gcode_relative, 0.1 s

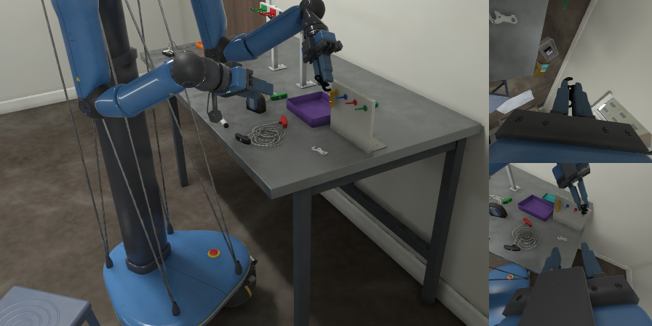R 428 -9 261, 30 82 -48, 91 -10 40, 42. L 518 172 243, 48 -59 -65, 72 -15 67, 13. Base. Camera 1035 -967 724, -49 71 -51, 84 54 -6

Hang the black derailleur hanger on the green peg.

T1 G91 G1 X1.1 Y1.7 Z-1.2
T2 G91 G1 X-11.0 Y-18.3 Z-7.3 A-2.5 B2.8 C-1.1 S0.0
